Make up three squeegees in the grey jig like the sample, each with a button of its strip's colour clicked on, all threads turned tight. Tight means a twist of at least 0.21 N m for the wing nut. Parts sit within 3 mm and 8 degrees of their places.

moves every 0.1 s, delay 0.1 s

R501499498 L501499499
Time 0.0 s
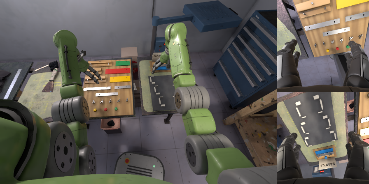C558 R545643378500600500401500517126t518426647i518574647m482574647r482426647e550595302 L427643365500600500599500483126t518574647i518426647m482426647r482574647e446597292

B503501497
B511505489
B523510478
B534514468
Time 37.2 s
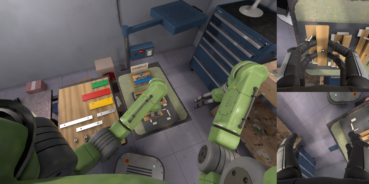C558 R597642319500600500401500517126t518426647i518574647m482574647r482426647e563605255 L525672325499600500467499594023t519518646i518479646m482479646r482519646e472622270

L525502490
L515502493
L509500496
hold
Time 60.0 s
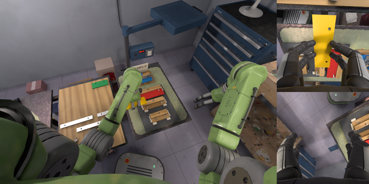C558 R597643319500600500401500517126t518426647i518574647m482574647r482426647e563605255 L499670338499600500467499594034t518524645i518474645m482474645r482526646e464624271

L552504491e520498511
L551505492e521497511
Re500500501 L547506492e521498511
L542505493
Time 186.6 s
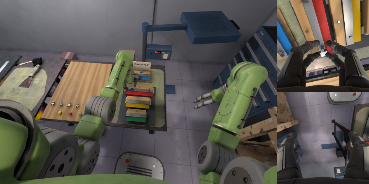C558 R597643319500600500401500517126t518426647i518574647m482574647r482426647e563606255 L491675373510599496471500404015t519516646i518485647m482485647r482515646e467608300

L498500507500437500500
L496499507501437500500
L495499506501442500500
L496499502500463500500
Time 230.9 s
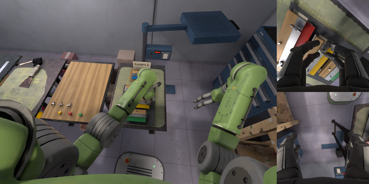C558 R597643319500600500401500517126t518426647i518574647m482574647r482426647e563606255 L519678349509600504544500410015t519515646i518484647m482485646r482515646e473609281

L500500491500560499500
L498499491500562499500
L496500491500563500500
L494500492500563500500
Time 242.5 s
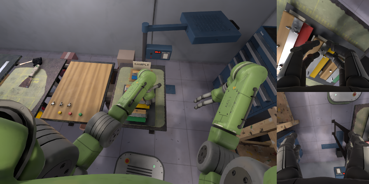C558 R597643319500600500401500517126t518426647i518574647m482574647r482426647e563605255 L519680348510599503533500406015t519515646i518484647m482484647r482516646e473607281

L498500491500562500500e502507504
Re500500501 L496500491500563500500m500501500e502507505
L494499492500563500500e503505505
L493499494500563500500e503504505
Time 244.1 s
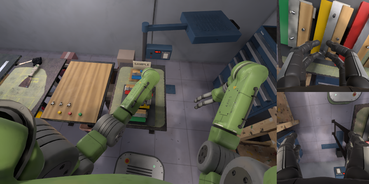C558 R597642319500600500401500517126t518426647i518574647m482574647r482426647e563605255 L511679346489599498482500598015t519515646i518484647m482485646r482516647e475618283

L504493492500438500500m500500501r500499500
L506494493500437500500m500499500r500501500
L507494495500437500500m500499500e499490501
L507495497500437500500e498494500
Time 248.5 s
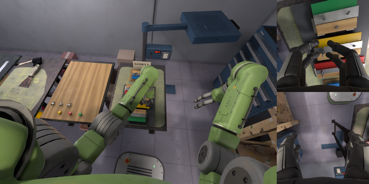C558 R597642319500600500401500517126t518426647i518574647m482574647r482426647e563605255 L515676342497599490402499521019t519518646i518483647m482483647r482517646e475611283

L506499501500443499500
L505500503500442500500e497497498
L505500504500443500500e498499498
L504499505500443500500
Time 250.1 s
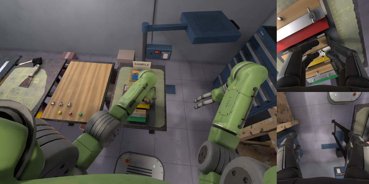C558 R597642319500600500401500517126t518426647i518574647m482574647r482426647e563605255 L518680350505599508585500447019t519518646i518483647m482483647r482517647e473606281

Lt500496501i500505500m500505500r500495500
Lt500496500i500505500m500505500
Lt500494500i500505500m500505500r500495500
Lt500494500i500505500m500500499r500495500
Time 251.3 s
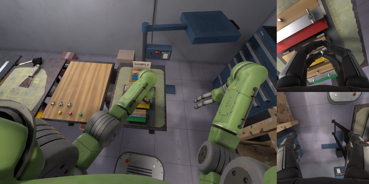C558 R597642319500600500401500517126t518426647i518574647m482574647r482426647e563605255 L518680350506599508581500442000t519505645i518495645m482490645r482508645e473606281

L503501493500555500500t500501500i500500499m500501500r500497500
L502501492500558499500
L500502491500559499500i500501500
L499502491500559500500e501508503
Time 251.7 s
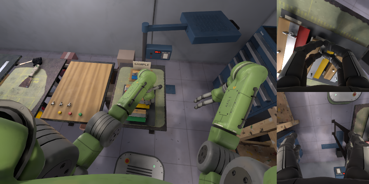C558 R597642319500600500401500517126t518426647i518574647m482574647r482426647e563605255 L520680348510599502518500402000t519507646i518493645m482490645r482508645e473607281

L497502491500559500500t500490495i500515493m500515494r500484493e502508504
Re500500501 L496502492499558500500t500485491i500522487m500522488r500477487e502508505
L495502493499558500500t500488494i500518490m500519491r500480490
L494502494500559500500t500496498i500507496m500509496r500489495
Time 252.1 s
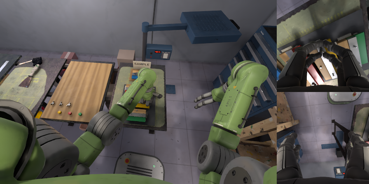C558 R597642320500600500401500517126t518426647i518574647m482574647r482426647e563605255 L519679344508599494440500420000t519506644i518495644m482490645r482508646e474609282

L493502495500559500500t500502500i500499500m500501500r500498499
L492502496499558500500i500499500
L491502498499558500500i500499500r500497499
L491503499499559500500t500496498i500506497m500508497r500490496
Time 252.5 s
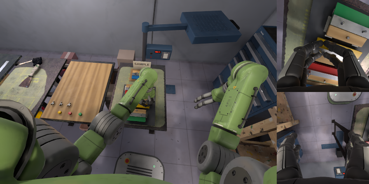C558 R597642320500600500401500517126t518426647i518574647m482574647r482426647e563605255 L516679343501599490401500490000t519508645i518494645m482489645r482510646e475611284

L492502501500559500500t500485492i500520488m500523488r500475487
L492502502500559500500t500479488i500529481m500532481r500466479
L494502504499559500500t500486492i500520488m500524487r500474485
L495502504499556500500t500494497i500510495m500515493r500483492
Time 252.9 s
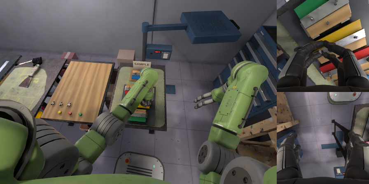C558 R597642319500600500401500517126t518426647i518574647m482574647r482426647e563605255 L512679344493600493425500566000t519506644i518496643m482489645r482509646e475614283

L497502502500536500500t500501500i500500501m500506498r500494498
L498502500500515501500t500503501i500497502m500502500r500496499
L499502498i500497501
Lm500503499
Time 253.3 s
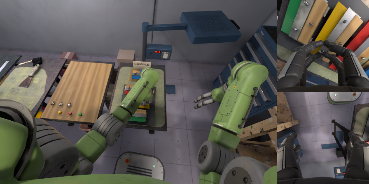C558 R597642319500600500401500517126t518426647i518574647m482574647r482426647e563605255 L511679345491599496458500591000t519509645i518494645m482488646r482511646e475617283

Lt500491495i500513493m500517492r500481491
L499502499500506500500t500481489i500527483m500530483r500468481
L499502501500519500500t500479487i500529479m500535478r500464476
L498502501499524500500t500486493i500520488m500527486r500472484
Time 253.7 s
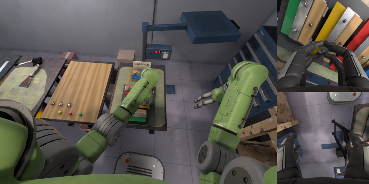C558 R597642319500600500401500517126t518426647i518574647m482574647r482426647e563605255 L511679345491599497463500593000t519506643i518496643m482488645r482510646e475617283

L499502500499517500500t500494497i500510495m500518492r500481491
L499502499t500501500i500501500m500508497r500491496
L499502498500503501500t500504501i500496502m500504499r500495498
Li500496502
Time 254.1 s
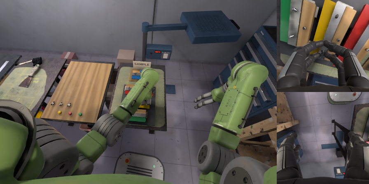C558 R597642319500600500401500517126t518426647i518574647m482574647r482426647e563605255 L511679346491600498480500598000t519508644i518495644m482488646r482511646e475618283

Lt500499499i500502499m500508497r500489496
Lt500493497i500509495m500514494r500484493
L499501498500501501500t500499499i500502498m500507497r500491496
L499501498500499500500t500511502i500488502m500496500r500503499
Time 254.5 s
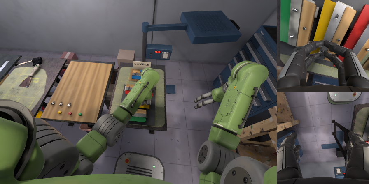C558 R597642319500600500401500517126t518426647i518574647m482574647r482426647e563605255 L511679346490599498480500598000t519508643i518495643m482488646r482511646e475618283

L499501498500497500500t500518503i500480504m500490501r500511500
L499500498500494500500i500482503m500488501r500512500
L500498497500491501500t500507501i500490501m500490501r500510501
L500498497500487500500m500496500r500504500
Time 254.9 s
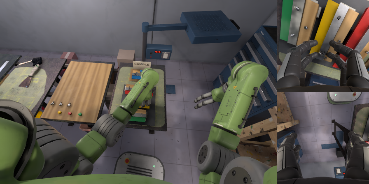C558 R597642319500600500401500517126t518426647i518574647m482574647r482426647e563605255 L511680346490599497473500596031t519524646i518477647m482478646r482521646e475618282

L501497497500484500500t500499500
L499495497500483499500i500501500m500501500r500499500
L495486498503489494500i500501500
L488480498505492491500
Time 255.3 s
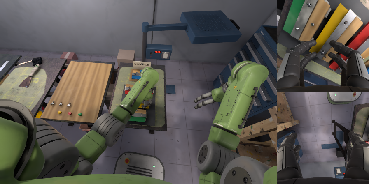C558 R597642319500600500401500517126t518426647i518574647m482574647r482426647e563605255 L511678344492600495453500588032t519524646i518476646m482476646r482523646e475616283

L476480498504483493500
L465486499502470497500t500499500i500501500
L457492499500462500500e484498489
L453495500499459501500e485499489
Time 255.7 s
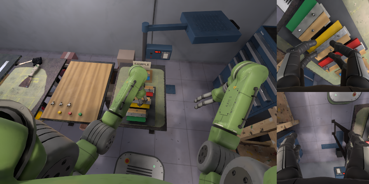C558 R597642319500600500401500517126t518426647i518574647m482574647r482426647e563605255 L501671345501600500428500570031t519524646i518477646m482477646r482523646e468616276

L451496500500459501500
L449497499500459500500
L450497498500459500500
L450497498500459501500
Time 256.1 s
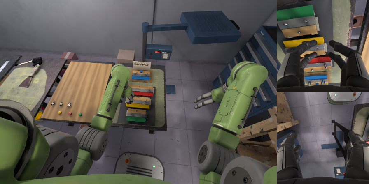C558 R597643319500600500401500517126t518426647i518574647m482574647r482426647e563605255 L480670344501600500402501518030t519523646i518477646m482477646r482523646e461615270

L450497499500459501500
L450498500500460501500e492501498
L450498500500459501500e493502500
L450499499499459501500e493500501
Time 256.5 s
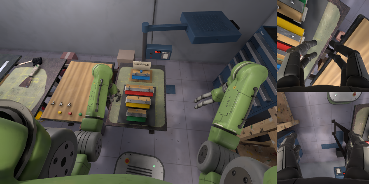C558 R597642319500600500401500517126t518426647i518574647m482574647r482426647e563605255 L460669345500600500408501460030t519523646i518477646m482477646r482523646e457613268

L450499499500459500500
L450500499500459500500
Re500499500 L450500499500459501500e491503507
L449501499500460501500e489504509
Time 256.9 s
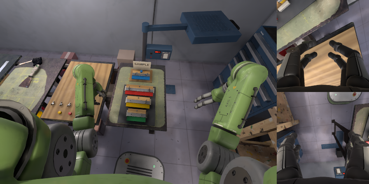C558 R597642319500600500401500517126t518426647i518574647m482574647r482426647e563605255 L439669345501600500447500415030t519523646i518477646m482477646r482523646e454613269

L447504499500461501500e487501511
L446505499500461501500e485497513
L448506499500461501500e484497513
L452507499500462501500e483498513
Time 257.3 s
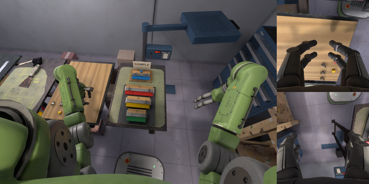C558 R597642319500600500401500517126t518426647i518574647m482574647r482426647e563605255 L417671344501600500502500400030t519523646i518477646m482477646r482523646e448613273

L456508499500461501500e483498513
L458508499500460501500e482497513
L459508499500462501500e481496512
L462508500501466501500e482496512
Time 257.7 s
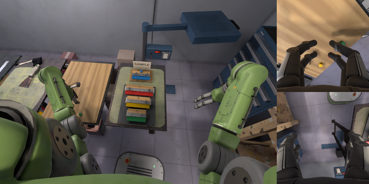C558 R597642319500600500401500517126t518426647i518574647m482574647r482426647e563605255 L398674344501600499555499417030t519523646i518477646m482477646r482523646e441612279

L470507500501473501500e485497509
L477505499500480501500e488498507
L486503499500488501500e492499505
L492501499500493501500e496500503
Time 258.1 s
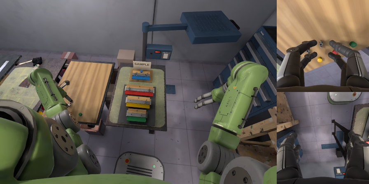C558 R597642319500600500401500517126t518426647i518574647m482574647r482426647e564605255 L386677344501600500581499442030t519523646i518477646m482477646r482523646e434610283

L497500500
hold
hold
hold
hold
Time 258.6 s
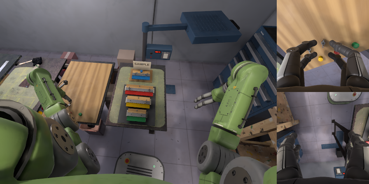C558 R597642319500600500401500517126t518426647i518574647m482574647r482426647e563605255 L385677344500600500584500445030t519523646i518477646m482477646r482523646e433610284

hold
L501499499
hold
L501499499500499500500
L501499499
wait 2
L501501499501502500500t500496500i500505500m500505500r500496500
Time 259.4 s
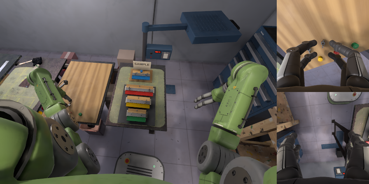C558 R597642319500600500401500517126t518426647i518574647m482574647r482426647e563605255 L385677344500600500584500446030t519523646i518477646m482477646r482523646e433610284

L501505499501504500500
L501509498500505500500t500496500i500505500m500505500r500496500
L501512499500505500500t500496500i500505500m500505500r500496500
L501512499t500496500i500505500m500505500r500496500
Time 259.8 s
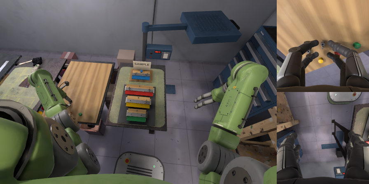C558 R597642319500600500401500517126t518426647i518574647m482574647r482426647e563605255 L385680344500600500581500441020t519519646i518482646m482482646r482519646e433611284

L500511499t500496500i500505500m500505500r500496500
L500510499t500496500i500505500m500505500r500496500
L501509499t500496500i500505500m500505500r500496500
L501506499t500496500i500505500m500505500r500496500
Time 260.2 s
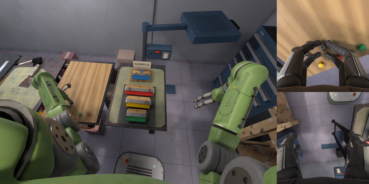C558 R597642319500600500401500517126t518426647i518574647m482574647r482426647e563605255 L385685344500600500580500440009t519513646i518488647m482488647r482514646e433613284

Lt500496500i500505500m500505500r500496500
Lt500496500i500505500m500505500r500496500
Lt500496500i500504500m500505500r500495500
Lt500498500i500501500r500495500
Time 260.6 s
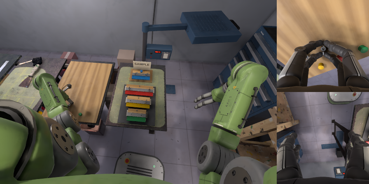C558 R597642319500600500401500517126t518426647i518574647m482574647r482426647e563605255 L385686344500600500580500440000t519509646i518493647m482493647r482510647e433613284

Lt500498499i500505498m500505498r500496498
L500493499t500495497i500510495m500510495r500491495
L500483499i500511494m500511494r500491495
L505470499500501500500t499496498i500507497m500508496r500493497
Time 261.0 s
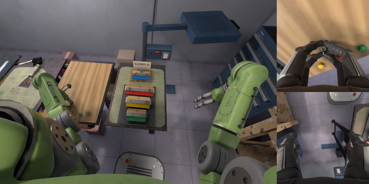C558 R597642319500600500401500517126t518426647i518574647m482574647r482426647e563605255 L385685344500600500580500440000t519507646i518495646m482494647r482509646e433613284

L514462499
L529466499500502500500r500492496
L544479499500503500500t500495498i500508497m500509496r500491496
L553490499499504500500t500494498i500509496m500510495r500490496
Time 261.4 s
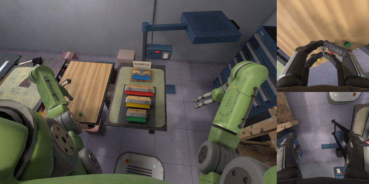C558 R597642319500600500401500517126t518426647i518574647m482574647r482426647e564605255 L393672344500600501579501438000t519507646i518495646m482495646r482509646e437609282

L555494500499504500500t500494497r500489495e524502485
L556496500500504499500m500511494e522507485
Re500500501 L556497500500504499500m500511495e519512486
L556498499500504499500e517509487
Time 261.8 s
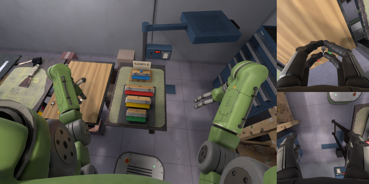C558 R597642319500600500401500517126t518426647i518574647m482574647r482426647e563605255 L416669344499600500575501434000t519507645i518496646m482495646r482509646e446610275

L556499499500504499500i500510495e515505489
L556500499500504499500e512506491
L556500500500504499500e511505493
L556502500499504499500e510502495
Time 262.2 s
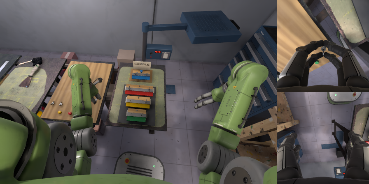C558 R597642319500600500401500517126t518426647i518574647m482574647r482426647e563605255 L438668345499600501571501430000t519507645i518496646m482495646r482509646e453613269

L556503500499503499500e509500498
L556505499500504499500
L555507499500504499500
L552508499500504499500
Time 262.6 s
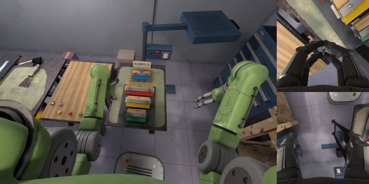C558 R597642319500600500401500517126t518426647i518574647m482574647r482426647e563605255 L461670345499600500567501426000t519507645i518496646m482495646r482509646e457613268

L547508499500503499500
L539506499500503499500
L530505500
L520503500501502499500
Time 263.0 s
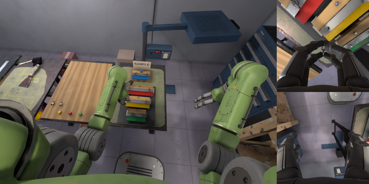C558 R597642319500600500401500517126t518426647i518574647m482574647r482426647e563605255 L479673345499600500564500423000t519507645i518496646m482495646r482509646e460613270

L512502499
L506500499
L502500499500500499500
hold
